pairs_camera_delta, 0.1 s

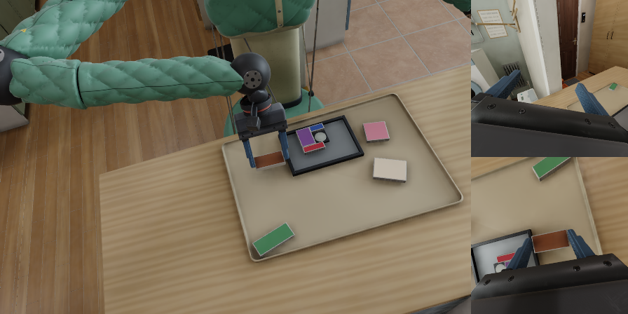R 78 1 908, 23 84 48, -97 25 4, 70. L 535 -282 626, -18 88 -43, -84 9 54, 110. Camera 831, -17 -52 -84

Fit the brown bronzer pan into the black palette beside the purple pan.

R: position x=+6 y=-7 z=+0 rotation rx=-1.8 ry=-4.9 rz=-8.8 grip=-5 | L: position x=+0 y=+0 z=+0 rotation rx=+0.0 ry=+0.0 rz=+0.0
